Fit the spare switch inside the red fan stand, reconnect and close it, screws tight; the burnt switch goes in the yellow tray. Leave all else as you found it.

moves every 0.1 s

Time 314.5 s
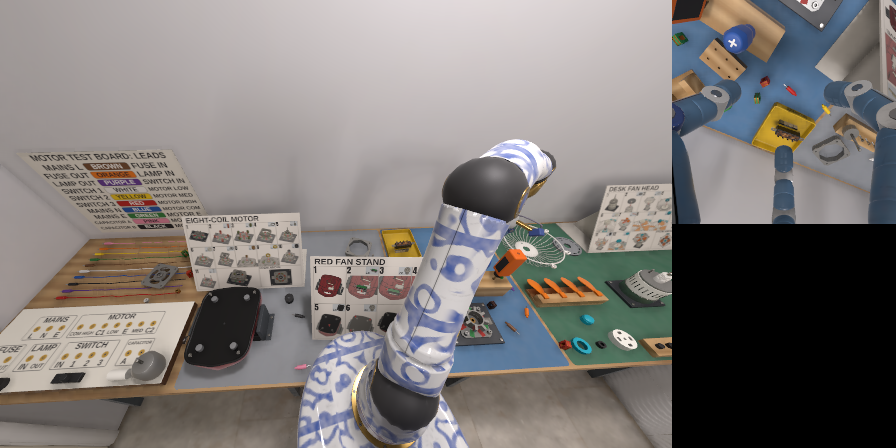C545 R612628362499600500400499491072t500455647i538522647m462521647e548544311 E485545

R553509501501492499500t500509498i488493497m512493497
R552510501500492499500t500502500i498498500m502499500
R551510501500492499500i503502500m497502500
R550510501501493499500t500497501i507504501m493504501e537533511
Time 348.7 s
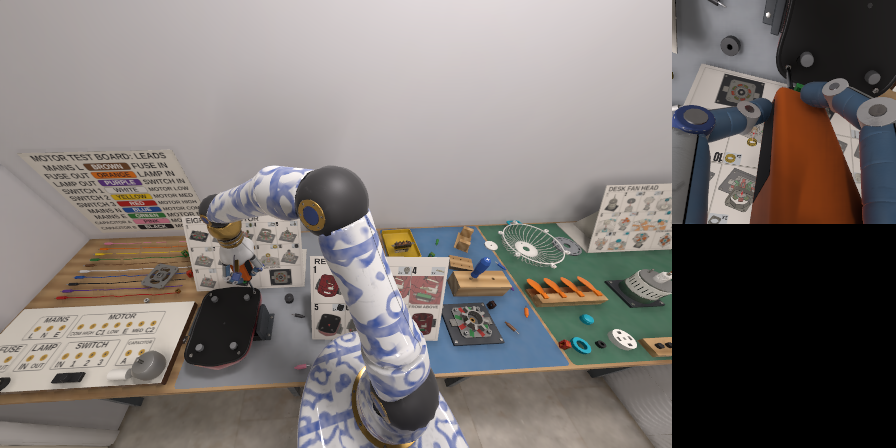C545 R431645345497600501402497520034t500482644i529507645m478516644e497546309 E485545

R500509501
hold
hold
R500507501500502499500
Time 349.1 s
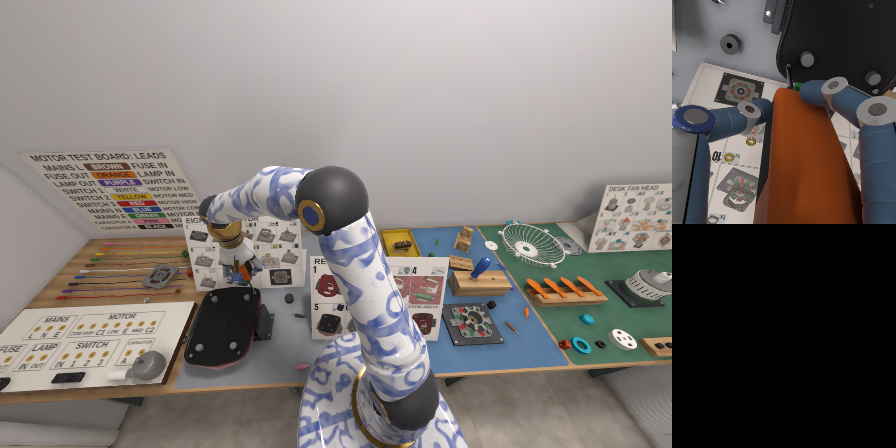C545 R431645345497600502402496519034t500482643i529505645m480518644e497546309 E485545

R500503500
R500499500
R500497500
R501495500
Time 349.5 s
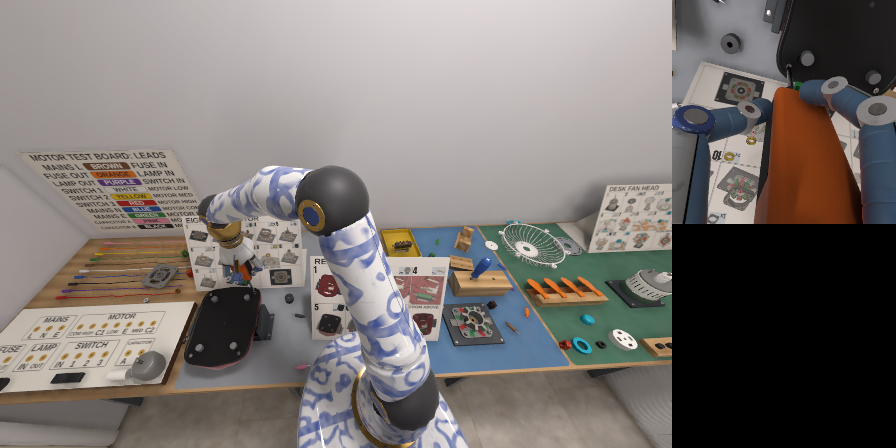C545 R432644345497600502402497519034t500482643i529505645m480518644e498545308 E485545

hold
R501495500
hold
hold
R501495500499499499500
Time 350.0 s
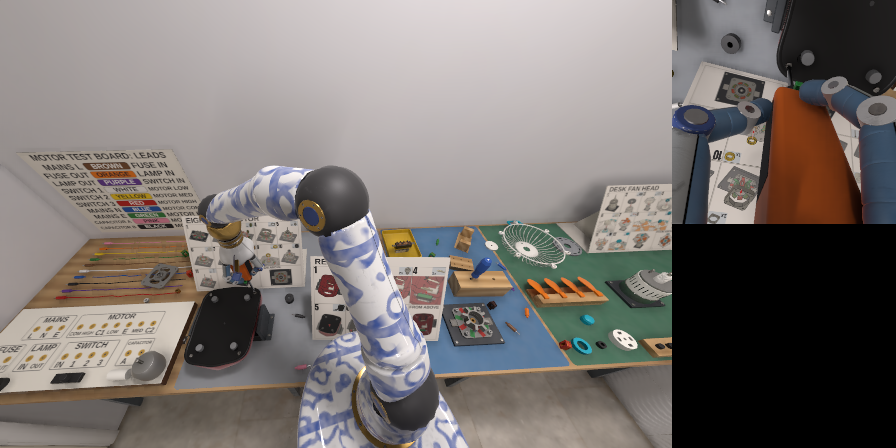C545 R432644345497600502402497519034t500482643i529505645m480518645e498545308 E485545

R501495500499496499500
R501494500500491500500
R502494500500487500500
R502495501500489500500
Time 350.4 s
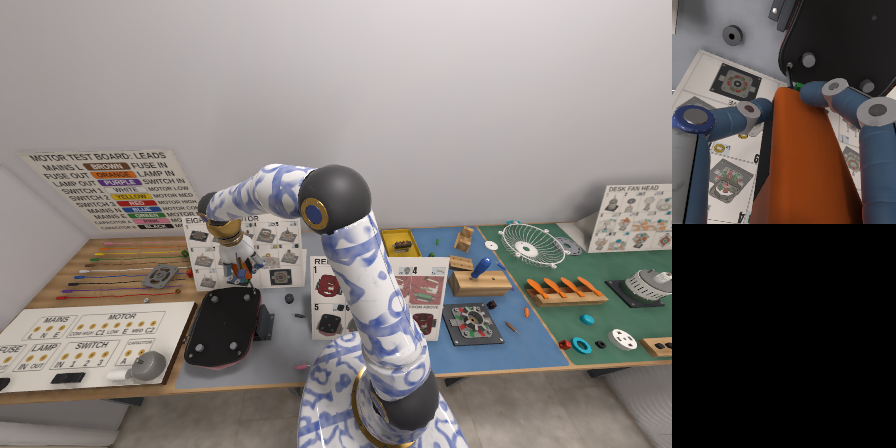C545 R432643346497600502400497504034t500482644i529506645m478516645e499546309 E485545

R500500501499492499500i464488480m527483483
hold
R500499499500499500500
R501499499
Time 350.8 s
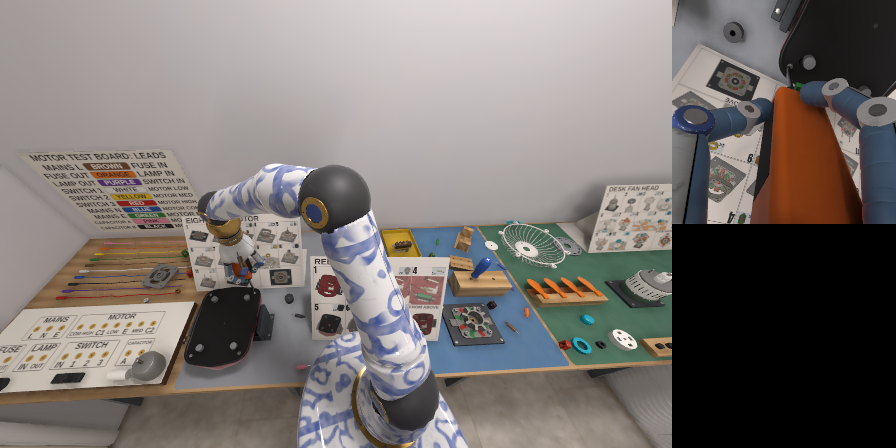C545 R432643345498600501400498499034t500482644i529506645m478516645e499546310 E485545

hold
hold
R500496500i464487480m528484483
R501492500
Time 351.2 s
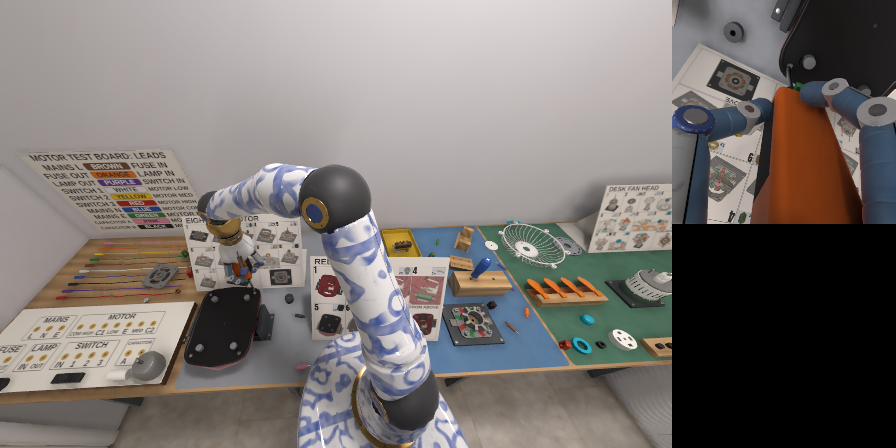C545 R432642345498600501400498499034t500482644i529506645m478517645e499546309 E485545

R504485500
R509478500
R519470501
R528464502
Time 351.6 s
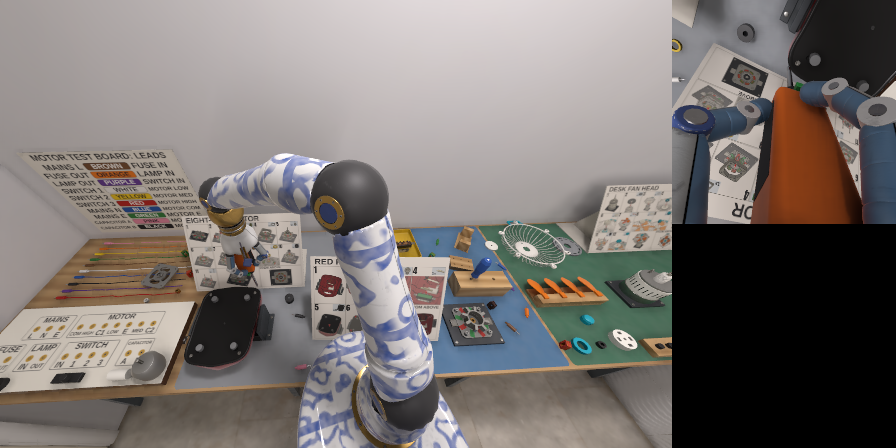C545 R438632346497600501400497499034t500482644i529506645m479517645e503542306 E485545

R535460502500501500500i465486480m528484483
R538457502
R539457502
R539457503499501500500
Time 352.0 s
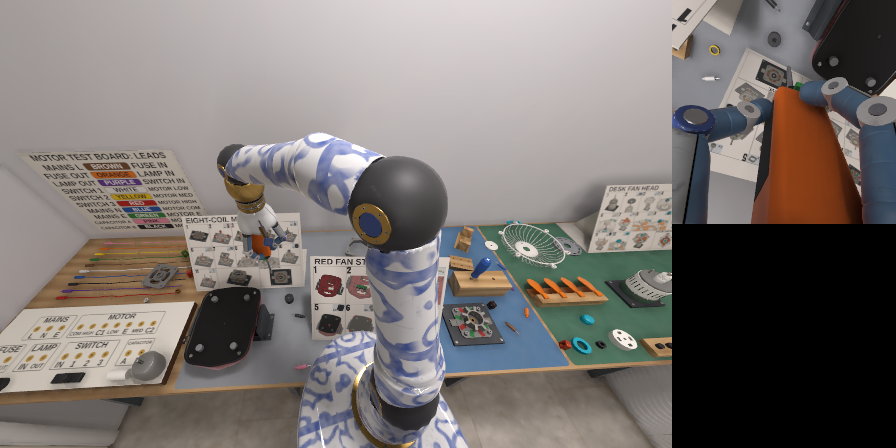C545 R453614347497600502400497500034t500482644i529505645m479517645e514535294 E485545

R540458503
R541459503499501499500
R543466503500501499500
R547475503500501499500m528485483
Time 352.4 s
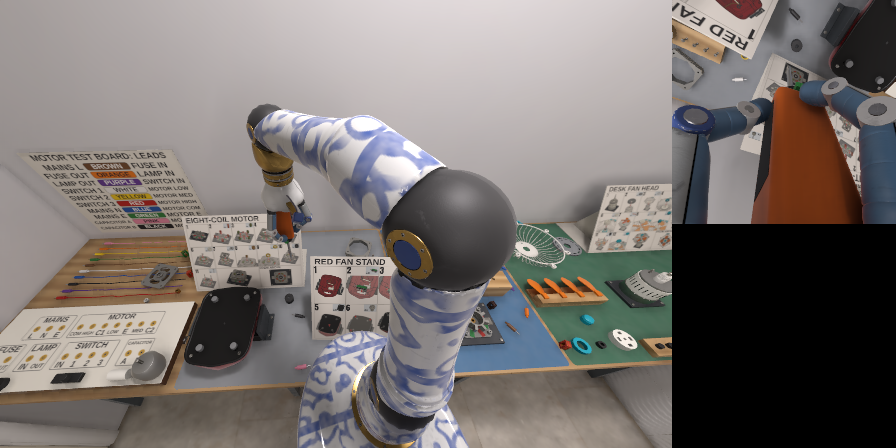C545 R471599349496600502400496501034t500482644i529505645m479517645e521531282 E485545

R552486503499501499500
R556494504499501499500
R557498505
R557499505500501499500
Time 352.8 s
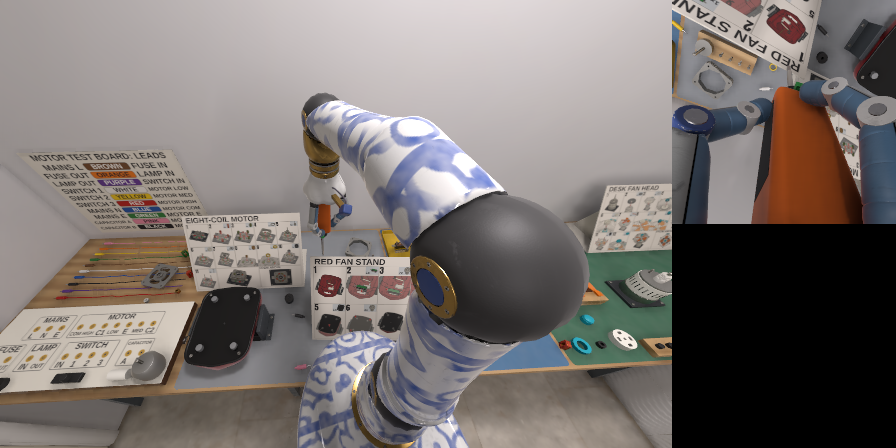C545 R495597350497600501400497503034t500482644i529505645m479517645e525530273 E485545

R558499505500502499500
R558499505
R557499505
R558499505500501499500
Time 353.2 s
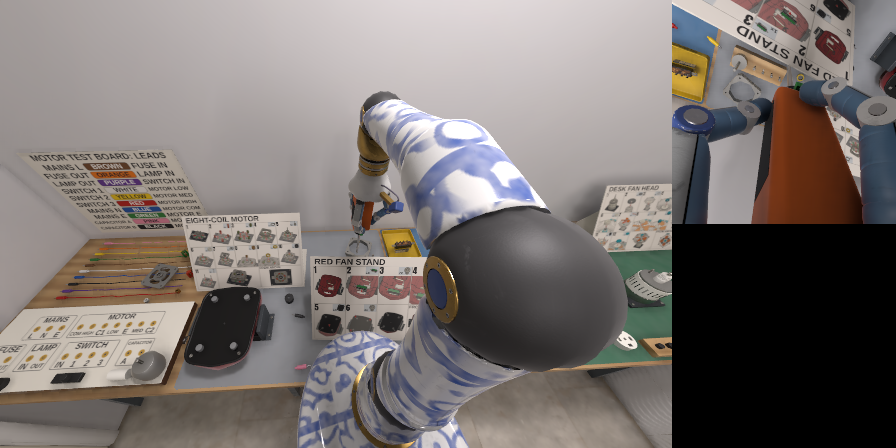C545 R519596353497600502400497504034t500482644i529505645m479517645e526530270 E485545

R558499504
R558499504500501499500
R558499505
R558499505500501499500
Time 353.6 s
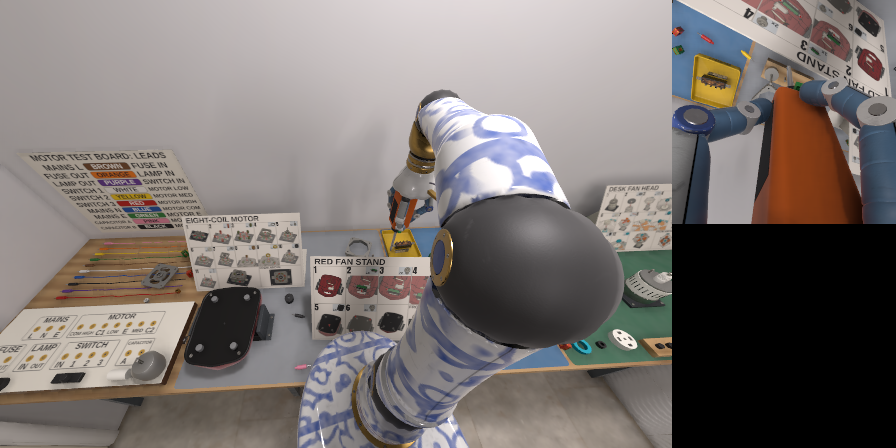C545 R545596355497600502400497505034t500482644i529505645m479517645e528530272 E485545

R558500505
R557500504500502499500i465485480m528486482
R557499505
R558499505500501499500
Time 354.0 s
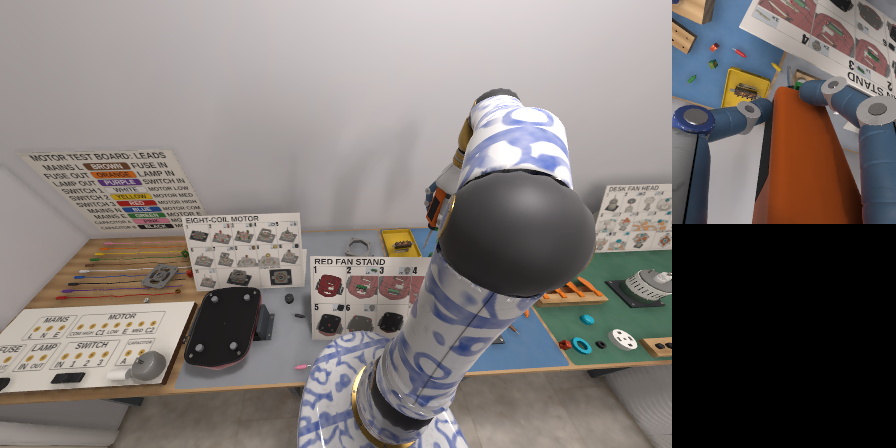C545 R569596357497600501400497507034t500482644i530505645m480518644e533531281 E485545

R557500505500501499500
R557501505
R556505505500501499500
R556510505e528513525
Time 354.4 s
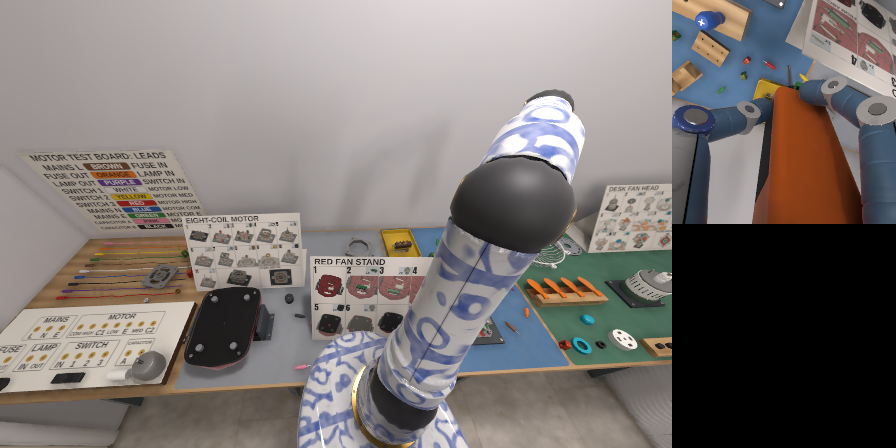C545 R593598358497600501400497508034t500482644i530505645m480518644e541534293 E485545

R555514505500501499500
R556516504
R555518505501502499500
R554518505
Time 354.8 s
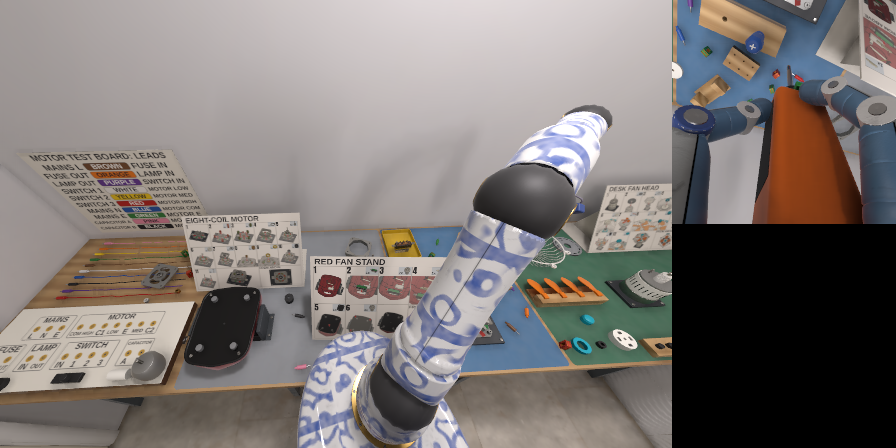C545 R617606360497600501401497510034t500482644i530505645m480518644e556542304 E485545

R554518505
R553520505500501499500
R547526505
R541534504
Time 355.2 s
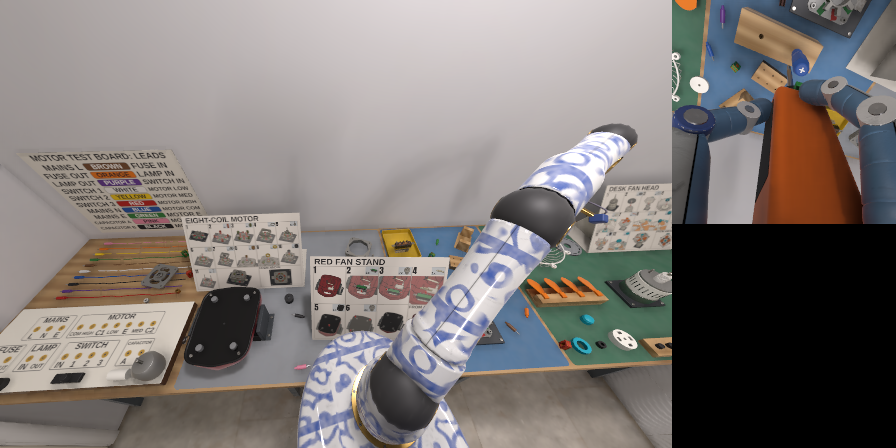C545 R638616362497600501401497511034t500482644i530505645m480518644e573557312 E485545

R533542503501501499500
R526548503
R520551503500501499500
R514548502
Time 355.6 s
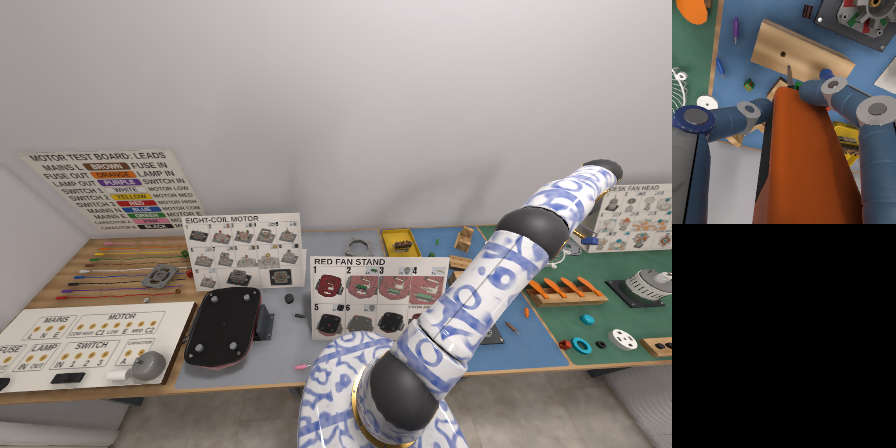C545 R649637363497600501401497513034t500482644i530505645m480518644e582570316 E485545

R507536502
R502523501501501500500
R500511501
hold
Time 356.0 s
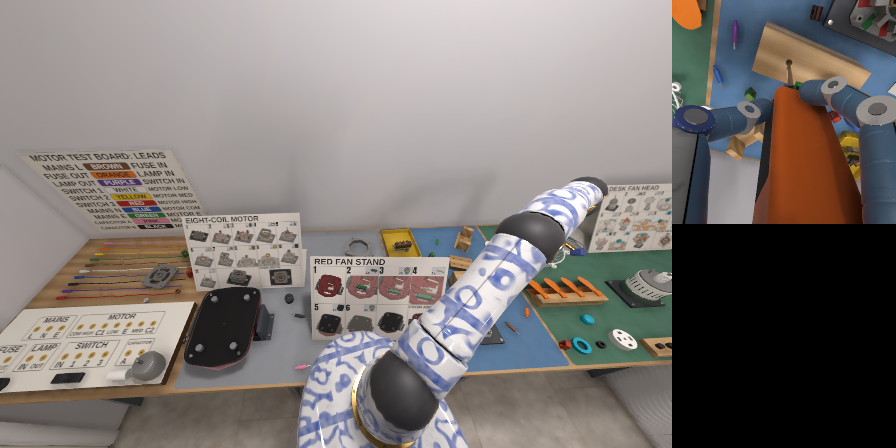C545 R650646363497600502401497513034t500482644i530505645m480518644e584573317 E485545

hold
hold
R499502500501501500500
R499506500502503500500
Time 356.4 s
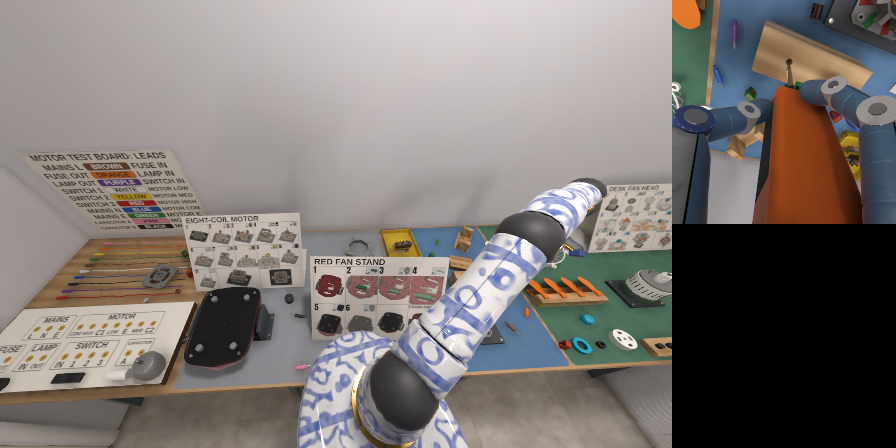C545 R650647363497600503401497514034t500482644i530505645m480518644e584573317 E485545

R498510501502504500500
R498513501502504500500
R499514500
R500513500
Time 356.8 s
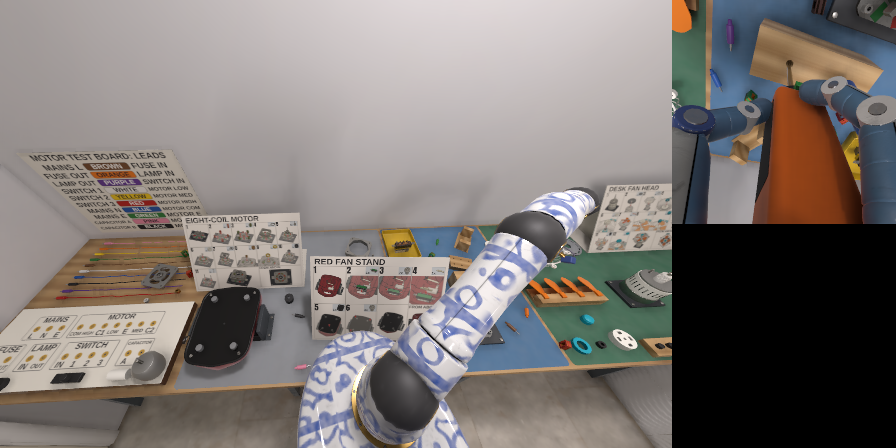C545 R650653363497600505402496519034t500482644i530505645m480518644e584573317 E485545

R500514500
R499516500
R499521501
R500531501500500501500i462491480m524479484
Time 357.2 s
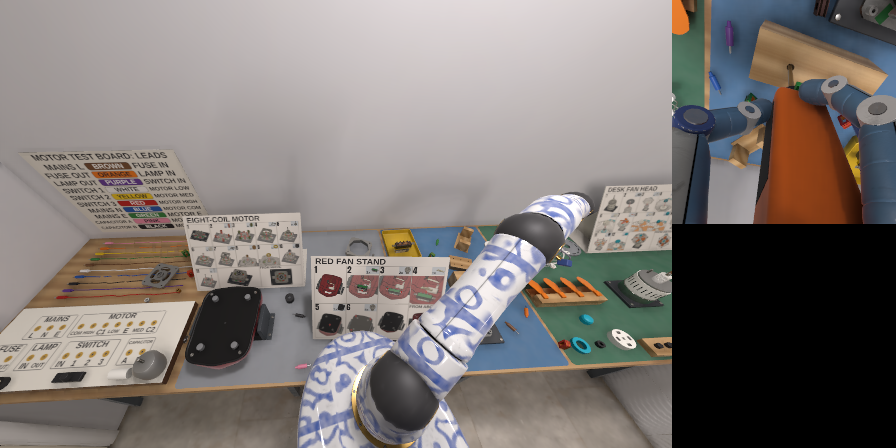C545 R650656364498600505402497518034t500482643i530504645m480519644e586574318 E485545

R500538502
R501527503
R499508500
R500504501m526482483
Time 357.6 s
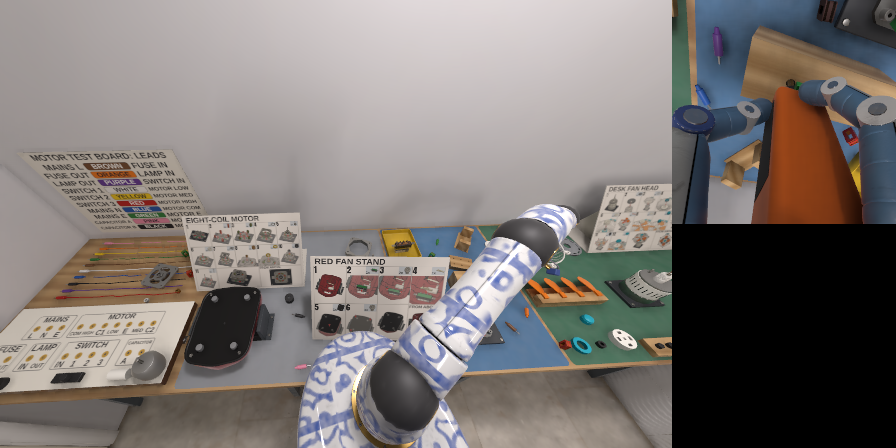C545 R650667363497600504402496519034t500482643i529505645m479517644e587578319 E485545

hold
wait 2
R500499501t500510495i480493492m514490493
Rt500501500i499500500m501500500
Rt500499500i501500500m499500500
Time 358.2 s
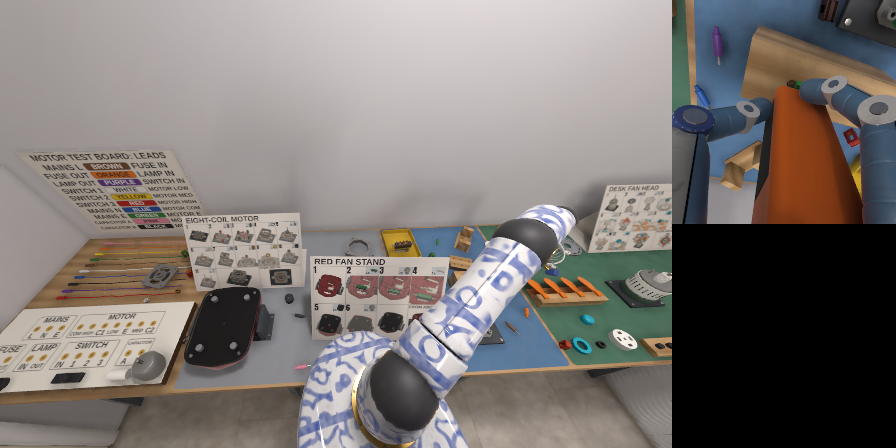C545 R649668363497600504402496519037t500481644i531505645m479518645e586579319 E485545

Rt500499500i500501500m499501500
Rt500498500i500501500m498501500
Ri501502500m498501500
Rt500487501i505508500m491503500
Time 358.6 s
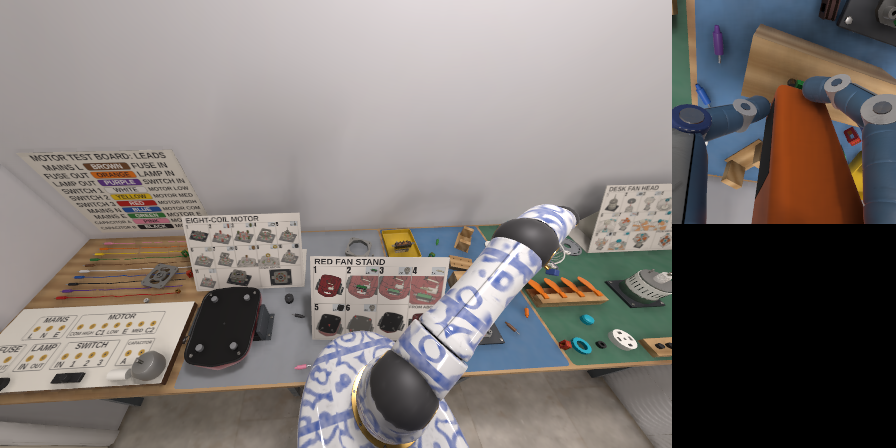C545 R649668364497600505402496519041t500478644i533506645m476519645e586578318 E485545

Rt500484501i509511500m489503501
Rt500485502i505514501m491501501
Ri500509501m495500501
Rt500496501i496504501
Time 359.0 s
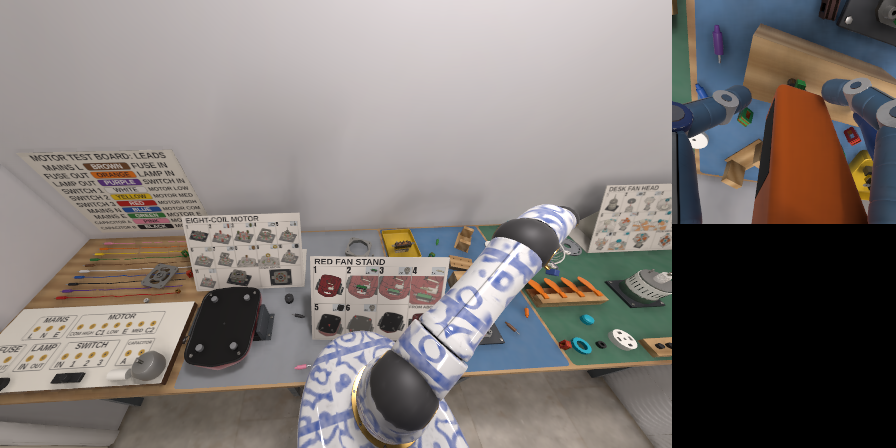C545 R649668364497600505402496519064t500462646i538520646m467520646e586578318 E485545

hold
R500496500
R500489500t500499500m499500500
R499476500i499500500
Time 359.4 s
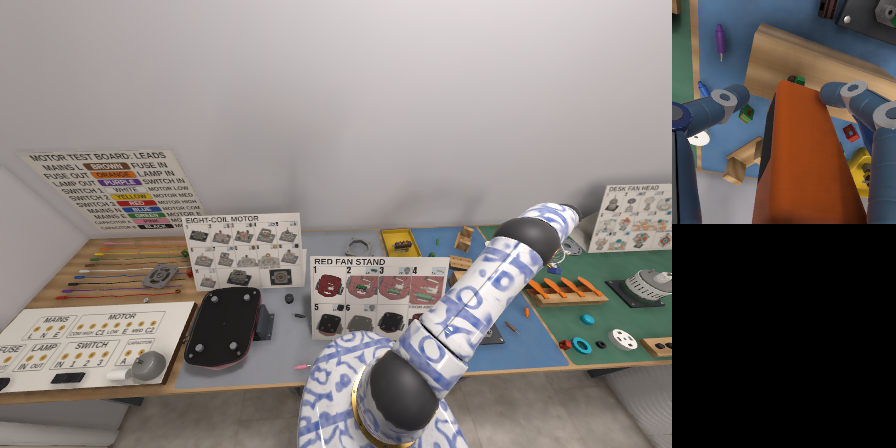C545 R649665364497600505402496519064t500461647i536520647m466520646e586578318 E485545

R499461499
R499451499e492485497
R499447499
R494451495t500494500i504503500m495503500
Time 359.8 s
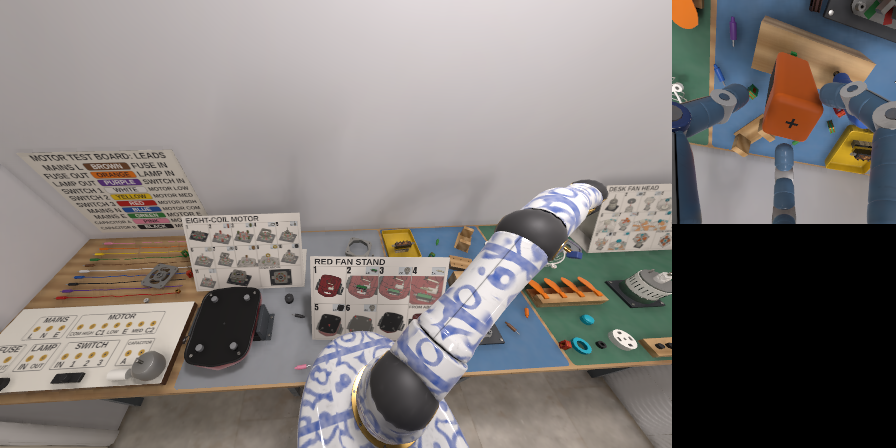C545 R649644363497600505402496519064t500460647i535520647m465520646e583571316 E485545

R486460487t500489500i509506500m490506500
R476470478t500488500i510506500m489506500
R467479470
R463486466
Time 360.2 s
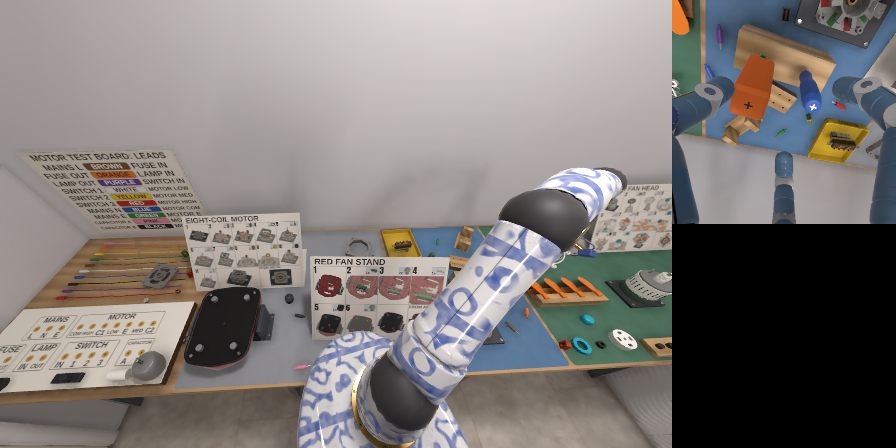C545 R640633355497600505402496519086t500449647i544525647m456526646e573555309 E485545

R462489464
R468491470
R478493480
R488497489
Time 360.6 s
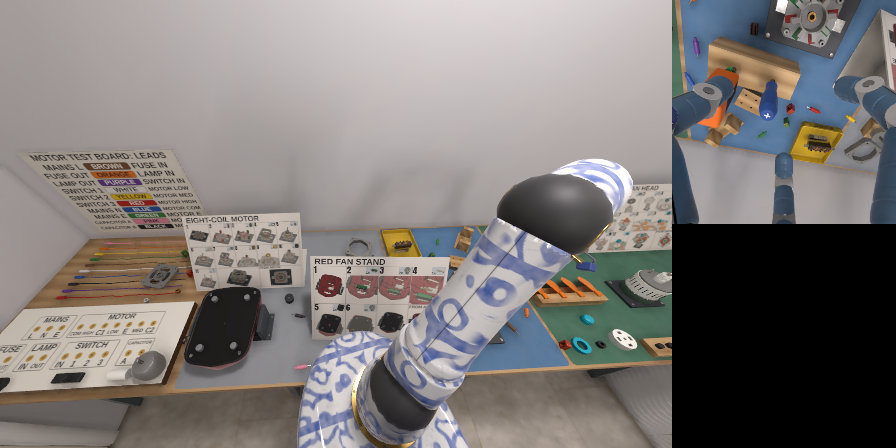C545 R626628342497600505402496519089t500448647i545526647m454526646e561542299 E485545

R495499495
hold
hold
hold
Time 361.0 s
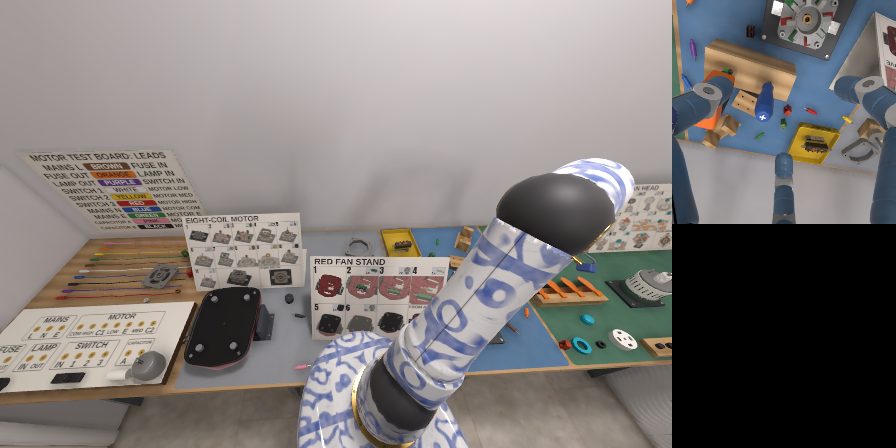C545 R626628341497600505402496519089t500448647i545526647m454526646e560542298 E485545

hold
hold
hold
hold
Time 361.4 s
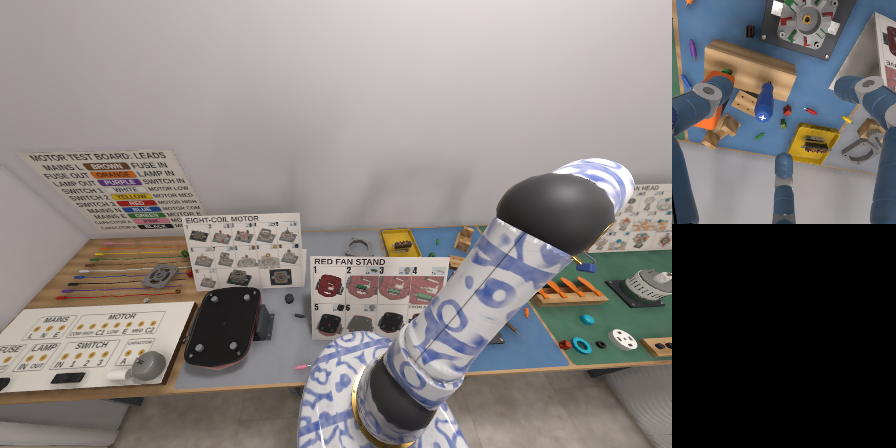C545 R626628341497600505402496519089t500448647i545526647m454526646e560542298 E485545

hold
hold
hold
hold
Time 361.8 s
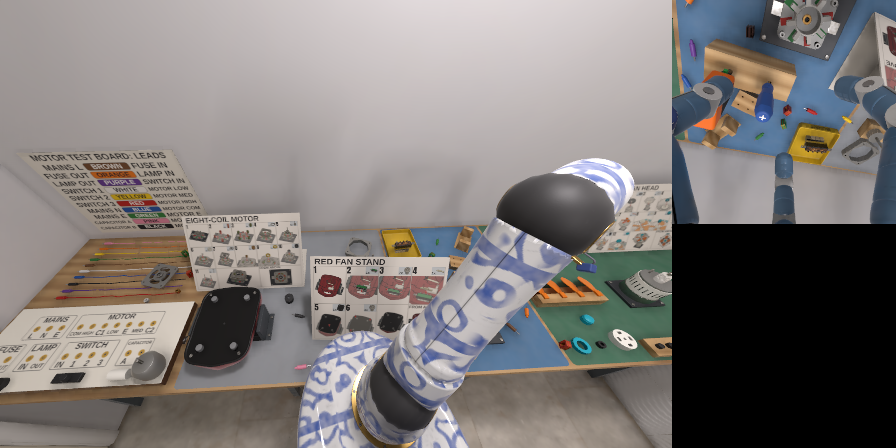C545 R626628341497600505402496519089t500448647i545526647m454526646e560542298 E485545

done
